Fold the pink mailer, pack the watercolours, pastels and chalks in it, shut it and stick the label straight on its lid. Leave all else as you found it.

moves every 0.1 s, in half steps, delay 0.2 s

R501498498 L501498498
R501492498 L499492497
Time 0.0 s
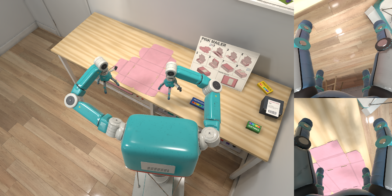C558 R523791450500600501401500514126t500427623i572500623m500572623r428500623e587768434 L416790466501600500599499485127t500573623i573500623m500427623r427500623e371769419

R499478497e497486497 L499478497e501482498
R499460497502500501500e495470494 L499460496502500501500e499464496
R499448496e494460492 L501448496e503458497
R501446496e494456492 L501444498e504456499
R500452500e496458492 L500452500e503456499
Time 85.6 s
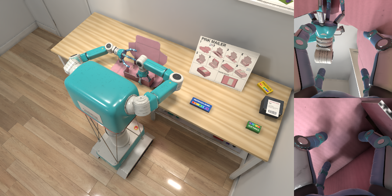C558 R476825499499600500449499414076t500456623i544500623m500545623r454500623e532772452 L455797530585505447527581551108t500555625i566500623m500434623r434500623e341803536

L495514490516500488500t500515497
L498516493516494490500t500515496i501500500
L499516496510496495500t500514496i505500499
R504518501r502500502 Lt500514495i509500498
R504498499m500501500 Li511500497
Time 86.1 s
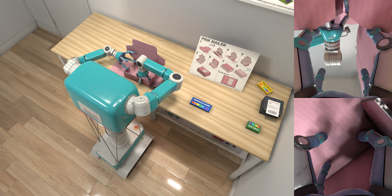C558 R476825499499600500449499414075t500456623i544500623m500544623r454500623e532772453 L453798526585503448535571561114t500561625i559500625m500434623r434500623e338806532

R503472499 Lt500513495i513500497
R499434497 Li514500496
R495406494i501500499r501500499e505442510 Lt500514495i514500495
R497398497i502500499 Lt500514495i514500495
R500404500i502500499 Lt500514495i515500494
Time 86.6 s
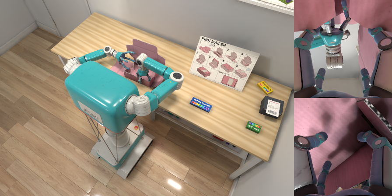C558 R476819499499600499448499415075t500456623i542500625m500544623r456500625e532769453 L453798525585503448535570562116t500564624i561500625m500434623r434500623e338806532

R500438500r499500499 Lt500515495i516500494
Li516500494
Li517500494
Lt500514494i517500493
Lt500514494i517500493
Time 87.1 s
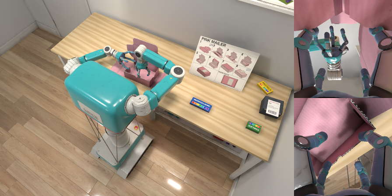C558 R476800498499600499448499415075t500455623i544500623m500544623r456500623e533758455 L453798526585503448536570562118t500565623i562500624m500434623r434500623e339806532

Li517500493
Li518500493
R504494501499500502500t500503501i497500500m500497500r503500500 Lt500515495
R528474492501510511500t500512501i488500500m500488500r512500500 Li518500492
R556452482502522520500t500512500r512500500 L496520501i518500492
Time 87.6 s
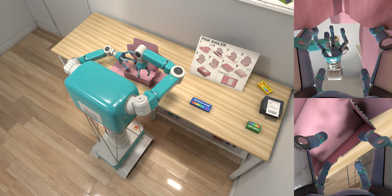C558 R476800498499600499448499415075t500455623i544500623m500544623r455500623e533758455 L453798526585503448536570562118t500565623i564500624m500434623r434500623e339806532

R573444475505528525500t500512500i488500500m500488500r512500500
R576446474504528527500t500508498i489500498m500489498r510500498 Li518500492
R577456474504526527500t500502500i497500500m500497500r502500500
R584468474504526527500t500507498i491500497m500491497r509500497 Lt500513495
R588480473502528526500t500514495i480500492m500481492r520500492 Li518500492
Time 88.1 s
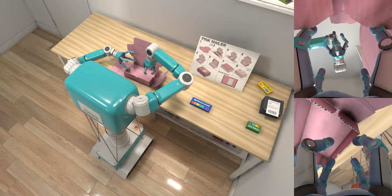C558 R489789493482598504434490426046t500471623i530500623m500530623r470500623e545757439 L453797526585503448536569562119t500566623i565500624m500434623r434500623e339806532

R591488472502528526500t500499501i501500501m500501501r500500501 Li519500491
R590496474504526527500t500494502
R588502473504526527500i511500504
R576520480504528527500
R560542490503528524500m500502500
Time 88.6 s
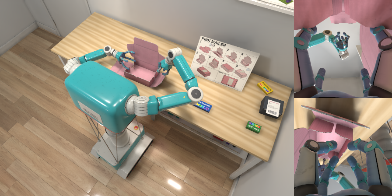C558 R515785485458590516421473445039t500473623i525500623m500525623r475500622e556761409 L453797526585503448536570562119t500566623i565500624m500434623r434500623e339806532

R542566499503528524500e498536447
R526582504504526527500 Li520500491
R501592511506516521500
R473590519506506514500
R456570526506502513500 Lt500512495
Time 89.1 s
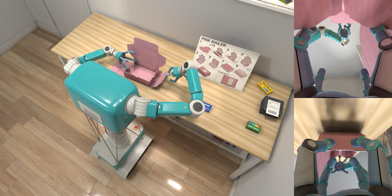C558 R527798484445578530418456463043t500472623i528500623m500528623r472500623e556769397 L453797526585503448536570562119t500566623i565500623m500434623r434500623e339806532

R454548527506500513500 Li520500491
R454528527508500513500
R452514527509500518500
R449500528512500521500e486532512 Li520500491
R449488530514500523500
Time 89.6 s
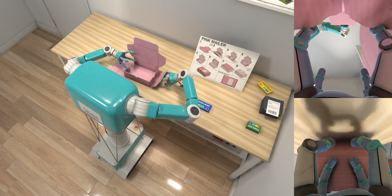C558 R517815490436568536424448462043t500472623i528500623m500528623r472500623e552784399 L453797526585503448536570562118t500566623i565500623m500434623r434500623e339806532

R451478529514500523500
R456474526510500520500
R464474522506500513500r499500500 Lt500512496
R467476519
R474486515496500492500r497500501
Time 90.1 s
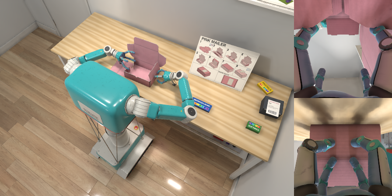C558 R504812497424549542435438455043t500472623i528500623m500528623r473500623e547792403 L453797526585503448536570562119t500566623i566500623m500434623r434500623e339806532

R480498510490500480500 Lt500511496
R485504508485500474500m500503502r495500502
R485506508485500474500m500504502r494500502
R487508506485500474500
R490510505483500474500m500504502r498500501
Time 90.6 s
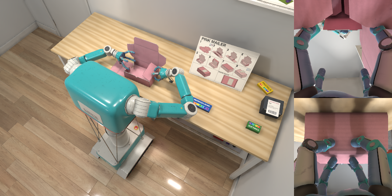C558 R499809500429557541430442458041t500472623i528500623m500526622r474500622e549788408 L453797526585503448535570562119t500566623i566500623m500434623r434500623e339806532

R490512505483500474500r501500500e506464535 Lt500510496
R490510505485500474500
R491510503485500474500r502500499
R492512504485500474500r503500499 Li519500491
R492514504482500469500m500499500 Lt500510497
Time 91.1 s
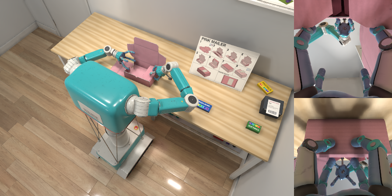C558 R497810501444577532418455465046t500472623i529500623m500531624r469500624e551779417 L453797526585503448535570562118t500566623i566500623m500434623r434500623e339806532

R492516504479500466500r503500500
R495516503478502464500m500498499
R497516503478502464500m500497499r504500500
R499516502479500466500i498500500m500497499
R500516500482500471500m500497499 Li518500491
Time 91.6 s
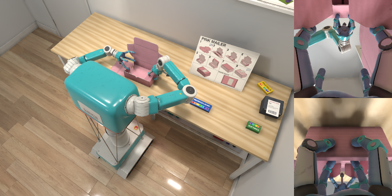C558 R496814502471594517407477471046t500471623i529500623m500531624r470500623e547770432 L453797526585503448535570562118t500566623i566500623m500434623r434500623e338806532

R503516499484502472500r504500500
R504514499486502472500
R504508501489500482500i501500500
R502504501i501500500 Li520500491
Rr502500499
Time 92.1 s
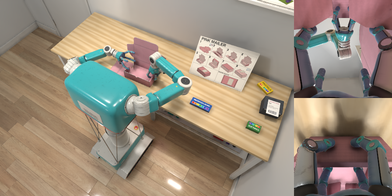C558 R496817502494600504404495473043t500471623i528500623m500528623r472500623e543767441 L453797526585503448535570562118t500566623i565500623m500434623r434500623e338806532

Rm500501500r501500499
Rt500503500i496500500m500497500r502500499
R502500501497500497500t500505500i495500500m500496500r501500500 Li520500491
R504502499495500494500i495500500r500500501
R504504499497500495500t500505500i495500500m500501500
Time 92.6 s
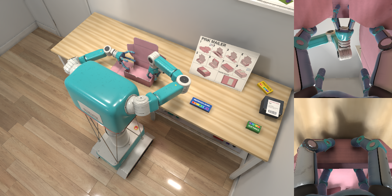C558 R496818502497600502404498473042t500472623i528500623m500528623r473500623e542766443 L453797526585503448535570562118t500566623i565500623m500434623r434500623e338806532

R502506501t500505500i495500500 Li521500491
R500506500t500505500i494500500
R500506500t500505500i494500500r500500499
R500506500t500499500i497500500
Rt500509495i485500492m500484494r518500493
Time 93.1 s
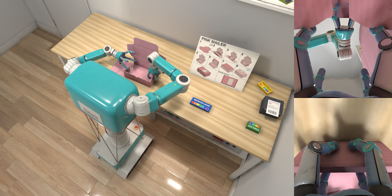C558 R497819501500600500404500473035t500480623i520500624m500528623r472500624e541767444 L453797526585503448535570562118t500566623i566500624m500434623r434500623e338806532

R499502502t500520488i472500481m500468484r533500483 Li519500490
Rt500524485i467500475m500465479r536500478
Rt500520486i469500475m500476485r525500485
Rt500519486i469500473m500475482r526500481 Li519500491
hold
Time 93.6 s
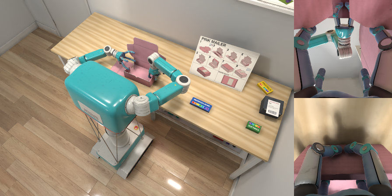C558 R497821501500600500404500473012t500489619i512500620m500513618r487500618e541767443 L453797526585503448535570562118t500566623i566500623m500434623r434500623e338806532

Rr526500480 L494514498t500498499i502500497m500506500r507500500
L495494496t500489500i490500499m500512500r513500500
L497476489501498504500t500489500i489500500m500512500r512500500
L505474472510498514500t500491500i487500500m500511500r512500500
Rt500516489i472500478m500479486r522500485 L512488456518498523500t500495500i487500501m500512500r513500500
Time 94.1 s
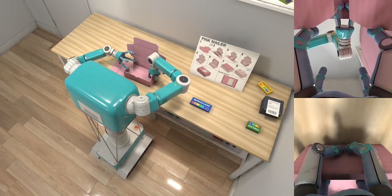C558 R497821501500600500404500473011t500489619i512500620m500513618r487500618e541767443 L453797526585505448534571562104t500559623i560500623m500442623r443500623e338805532

Rt500512492i478500484m500485491r517500490 L516498450521496528500t500496500i487500500m500512500r512500500
L515498452521496528500t500494500i488500500m500512500r512500500e522414557
L515496452523496528500t500492500i488500500m500512500r512500500e536418551
L516498450522496530500t500491500i495500500m500505500r505500500e549432543
L516498450520496529500t500492500i495500500m500505500r505500500e561452534
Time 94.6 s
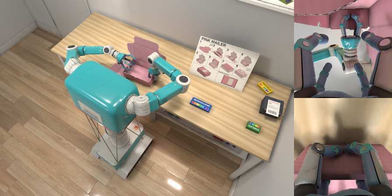C558 R497821502500600500404500473012t500489619i512500620m500513618r487500618e541767444 L456796514583532454517565574077t500549623i541500623m500459623r460500623e339787545

Rt500514491i475500482m500482489r520500488 L518500451520496529500t500491500r502500500e576474526
Rt500512492i478500484m500485491r517500490 L519500454522496530500t500487497i478500493m500522493r522500493e588484520
L519500454522494530500t500496500i498500500m500502500r501500500e598484514
L520500452520494529500t500498501e606478509
L521500452520496529500
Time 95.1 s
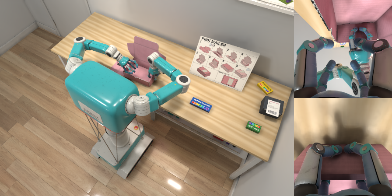C558 R497821502500600500404500473012t500489619i512500620m500513618r487500618e541767444 L461798501571562466498550586046t500533622i526500621m500474621r474500621e357776553

L524500457522496530500r496500501
L529502461522496530500
L536502465522496530500
L543502472522496530500
L546504475521496528500
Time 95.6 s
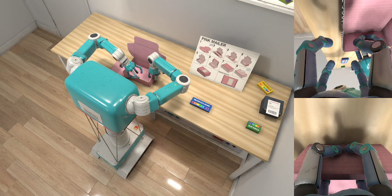C558 R497821502500600500404500473012t500489619i512500620m500513618r487500618e541767444 L468800490549586485482527595053t500533624i533500623m500467623r467500623e394766551

L546504475521496528500
L546504475522498530500
L539510477519498527500
L521524486510498514500
L505530497
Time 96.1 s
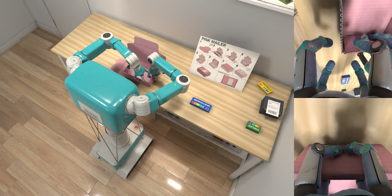C558 R497821502500600500404500473012t500489619i512500620m500513618r487500618e541767444 L479801484527596503475504597053t500533624i533500623m500467623r467500623e415757540

L498520499
hold
hold
hold
hold
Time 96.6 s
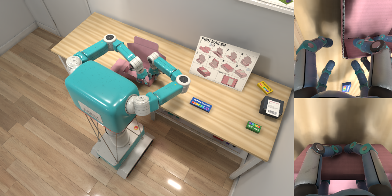C558 R497821502500600500404500473012t500489619i512500620m500513618r487500618e541767444 L480807483523597506474500597053t500533624i533500623m500467623r467500623e420758535

hold
hold
L499496497
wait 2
L494504500
R501500498t500509494i482500488m500489494r513500493 L491510503
Rt500507496i485500491m500493496r509500495 L492512504
Rt500505497i488500493m500495498r507500497 L496512501e497498503
Rt500504498i490500494m500497499r505500498 L496512499
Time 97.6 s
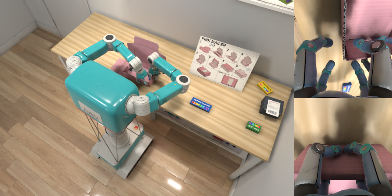C558 R497821502500600500404500473012t500488619i512500620m500513618r487500618e541767444 L480808484524597506474501597053t500533624i533500623m500467623r467500623e420759536

Ri491500495m500498499r504500498 L496516501501500503500
Rt500503498i493500496m500499499r503500498 L496518501
Rt500502499m500499500r503499499 L497518501
Ri494499497 L497518501r502500502
Ri495499498m500499500r503500499 L497518501r502500503
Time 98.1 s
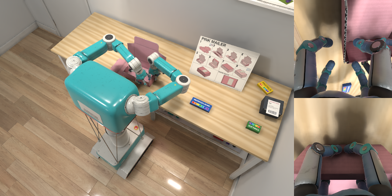C558 R497821501500600500404500473013t500488620i512500620m500514618r486500619e541767444 L479809484525596506474500597053t500533624i533500623m500467623r465500621e419758536

Rm500498499 L496518501
Rm500499500
Lr502500504
Rm500498499
Rt500503499i493500497m499496498r505500498
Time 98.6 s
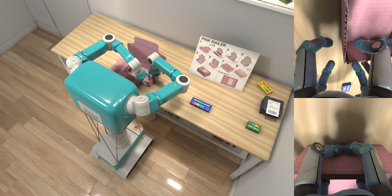C558 R497821501500600500404500473014t500488620i512500621m500515619r485500619e541767444 L479809484527596507474500597053t500533624i533500623m500467623r465500622e419759537

Rt500504498i492500496r506500497 Lr503500503
Rt500503498i495500497m500497498r504500498 L497510501
Rt500501500i499500500m500499500r501500500 L497484501
Rt500499500i501500500m500501500r499500500 L491458510
Rt500497500i503500500m500503500r497500500 L465440531r502500500
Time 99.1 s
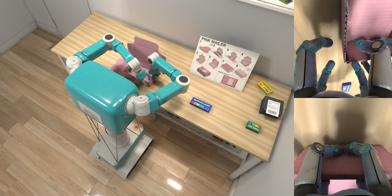C558 R497821501500600500404500473014t500488620i512500620m500515619r486500619e541767444 L479809484526596506474500597053t500533624i533500623m500467623r466500624e419758537

R498498499t500496500i504500500m500504500r496500500 L438442556499504502500r500500499
R493504502t500493501i508500501m500507501r493500501 L433458579499518502500r499500498
R491510503t500482502i519500502m500518503r482500503 L440472590501530504500
R490516505t500480502i521500501m500521503r479500503 L441482593500534506500
R492518504i517500501m500520503r480500503 L437488591500534506500
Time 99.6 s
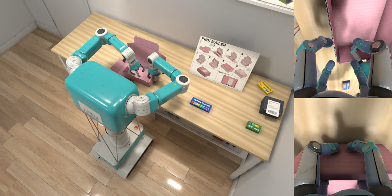C558 R496822502500600500404500473027t500481621i519500621m500521620r479500620e541768444 L467797498524597504483500599053t500533624i533500623m500467623r468500624e406752546

R496516501t500496501i505500500m500511501r485500501 L427496584501534504500
R499512497t500502501i499500501m500500501 L421500578501534504500
R499510497m500496501r492500501 L416506574503534505500
Rt500501500i500500501m500499501r491500501 L414510571503534505500
Rm500496501r497500501 L413514569501534504500
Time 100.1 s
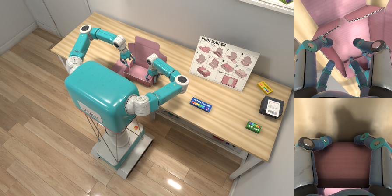C558 R495825503499600501404499473060t500465623i535500623m500539622r459500622e539770445 L445796523519598497518499598053t500533624i533500623m500467623r467500623e371752557

Rr499500501 L414522565501534504500
Rr500500501 L415532561501536504500
Rm500495501 L425532552501532504500
L457518528
Rt500502500i496500499m500498500r503500501 L487504508
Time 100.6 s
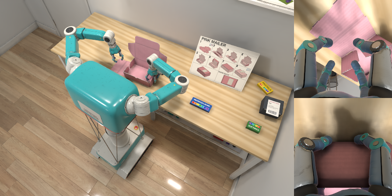C558 R494825503499600501404499473060t500465623i536500624m500538623r459500622e540770445 L423803540514599492547500588053t500533624i533500623m500467623r467500623e344753554

Rt500512497i482500495m500485497r516500498 L500498500499502502500
Rt500520493i472500489m500473491r528500492
Rt500521492i471500487m500472490r530500490 L502498501500500500500
Rt500515494i477500491m500484495r522500494
Rt500507497i486500495m500493499r504500500 L498500499t500503500i503500500m500497500r497500500
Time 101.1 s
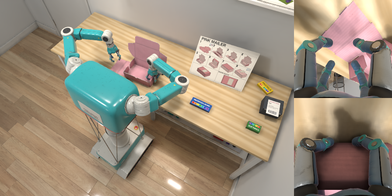C558 R495825503499600501404500473042t500472622i528500622m500528620r470500620e540770445 L421804541513599492549501587053t500533624i533500623m500467623r467500623e342753553

Rt500502500i493499499m501501502r496499503 L500530500t500511500i511500500m500489500r489500500
Rt500500501i497499500m501504503r493499503 L501564503m500489500
Rt500498501i499499500m501507503r490499503 L503574505
Rt500498500i500498500m501509503r489499503 L503566505
Rt500498500i501498500m501510503r489499503 L501544503r498500500
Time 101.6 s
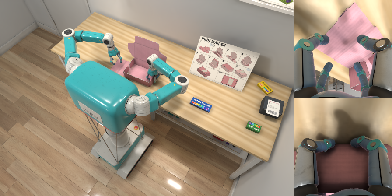C558 R495825503500600501404500473041t500472622i528500622m500526620r473500620e539770445 L422814541513599492549501587072t500543624i542500623m500458623r458500623e342757553

Rt500498500i502498500m501510502r489499502 L500526500
R499506497t500498500i502498500m501510502r489499502 L498518499
Rt500498500m500508502r491500502 L498516499
Ri501500500 L501508498
Rt500498501i503500501m500504503r499500503 L501506498
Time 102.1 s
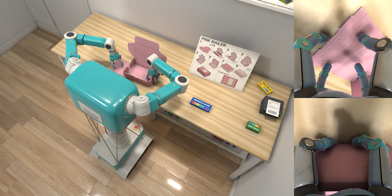C558 R495825503500600501404500473048t500468622i531500622m500530621r468500621e539770445 L422824542514599492549500587075t500544624i544500623m500456623r456500623e343763553

Rt500499501i502500501r498500503
Rm500505503r498500503
Rm500506503r497500503 Li501500502
R499514497m500507503 L509502497
R499518497m500508503 L519500492i502500502
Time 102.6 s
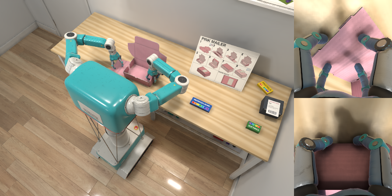C558 R495825503499600501404500473050t500467623i533500623m500530622r468500622e540770445 L422824542513599493549500587075t500544624i544500622m500456623r456500623e343764553

R499520497r496500503 L522502490e522502505
Rm500509503r495500503 L519504492i496500501
Rm500510503 L512504495i493500501
Rr494500503 L503502499i490500501
Rm500511503r493500503 L500500500i487500501
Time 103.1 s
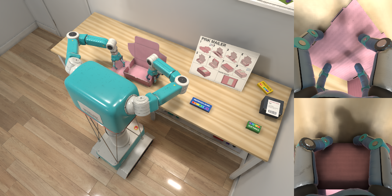C558 R495825503499600502404500473050t500467623i533500623m500530622r469500623e540770445 L426823540512599493549500587075t500544624i553500623m500456623r456500623e347764554

Rm500512503 L503496499i486500501
Rr492500503 L505490497i486500500
Rm500513503 L505484497i488500499
R499520496m500514503r491500503 L507480498i486500499
Rr490500503 L508478496i486500498
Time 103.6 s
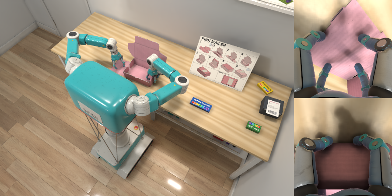C558 R495825503499600502404500473050t500467623i533500623m500530622r469500623e540770444 L426822540513599493549500587075t500544624i549500624m500456623r456500623e347763554

Rm500515503 L512474495i485500498
Rm500516503r489500503 L515472492i484500498
L518470489i482500498
Rm500517503r488500503 L523470488i480500497
Rm500518503r487500503 L525470487i478500497
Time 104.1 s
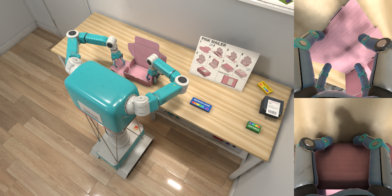C558 R495825503499600502404500473050t500467623i533500623m500530622r469500623e540770444 L427817540513599493549500587075t500544624i551500624m500456623r456500623e348761555

L525470487i476500497
Rm500519503r486500503 L528472486i474500497
Rm500520503 L528476486i473500496
Rr485500503 L502476501492502485500i473500496
Rm500520503 L469478519485502474500i474500496
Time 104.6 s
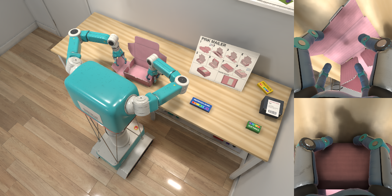C558 R495825503499600502404500473051t500467623i533500623m500531622r469500623e540770444 L431810537512599493548500587075t500544624i551500623m500456623r456500623e353759556

Rm500521503r484500503 L444502532482500469500i484500498
L442526532484500472500i509500503
Rm500521503r483500503 L455550523489500482500i517500504
Rm500522503r483500502 L472562516495500490500i516500503
Rr483500502 L490550505494500487500
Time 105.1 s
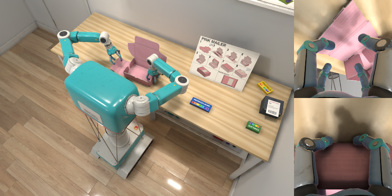C558 R495825503499600502404499473052t500467623i533500623m500532623r469500623e540770444 L422811543532593481549500587075t500544624i531500622m500456623r456500623e334757550

Rr483500502 L503526499490500480500
Rm500522502 L507508498492500485500i502500500
hold
Rm500522502r487500502 L503498499498500499500
Rr488500502 Li502500500
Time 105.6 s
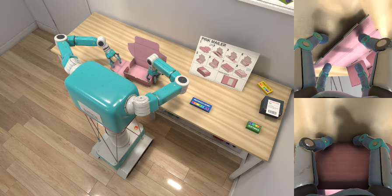C558 R495825503499600502404499473053t500467623i533500623m500533623r464500623e540770444 L421820543543587476549500587075t500544624i543500623m500456623r456500623e327762546

hold
Rr489500502 L503500499
Rr489500503 L512498495499500496500i502500500
R497522497r490500503 L523498488496500492500
L528498486i502500501
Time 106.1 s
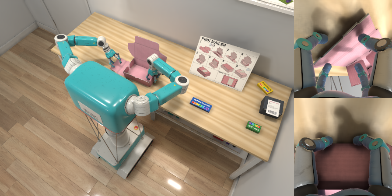C558 R495825503499600502404499473054t500467623i533500623m500534623r464500623e540770444 L421820543543587475549500587075t500544624i544500623m500456623r456500623e327762546

Rr491500502 L528498486
L520490490495500494500i503500501
Rm500518502r491500502 L513480494495500490500
Rm500517502r492500502 L509470497496500492500i501500500
L512460495i499500500
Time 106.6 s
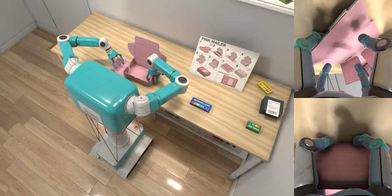C558 R495825503499600502404499473056t500467623i533500623m500536623r464500623e540770444 L427819540548584473549501587075t500544624i546500624m500456623r456500623e330765548

Rm500516503 L519450492
Rr493500502 L528442486i498500500
Rm500515503 L540434479i497500500e532478519
Rr494500502 L550432474
R497524495m500514503 L560438469i495500499
